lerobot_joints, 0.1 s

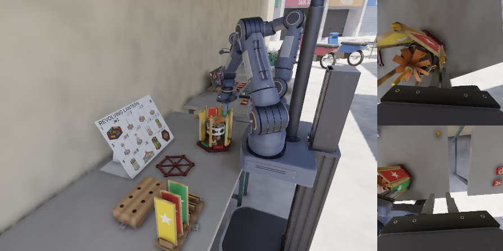R joints 14 -4 2 106 -21 75 -7, 340 -352 1148, 0 0 -100, 0 -100 0, 28. L joints -61 47 -10 101 -6 48 30, 311 -120 995, 0 0 -100, -46 -89 0, 4. Torso joints 584. Base. Camera 8 988 1460, 40 -81 -43, -90 -43 -2
{"right_j1.pos": 13.6, "right_j2.pos": -3.5, "right_j3.pos": 1.8, "right_j4.pos": 105.5, "right_j5.pos": -20.5, "right_j6.pos": 74.5, "right_j7.pos": -7.0, "right_grip.pos": 25, "left_j1.pos": -60.5, "left_j2.pos": 47.1, "left_j3.pos": -10.4, "left_j4.pos": 101.0, "left_j5.pos": -6.2, "left_j6.pos": 48.4, "left_j7.pos": 29.8, "left_grip.pos": 4, "t1.pos": 584.4, "forward.pos": 0.0, "left.pos": 0.0, "turn_left.pos": 0.0}

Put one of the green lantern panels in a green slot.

{"right_j1.pos": 13.6, "right_j2.pos": -3.5, "right_j3.pos": 1.8, "right_j4.pos": 105.5, "right_j5.pos": -20.5, "right_j6.pos": 74.5, "right_j7.pos": -7.0, "right_grip.pos": 25, "left_j1.pos": -60.6, "left_j2.pos": 47.1, "left_j3.pos": -10.5, "left_j4.pos": 101.1, "left_j5.pos": -6.0, "left_j6.pos": 48.4, "left_j7.pos": 30.2, "left_grip.pos": 17, "t1.pos": 584.3, "forward.pos": 0.1, "left.pos": -0.1, "turn_left.pos": 0.0}
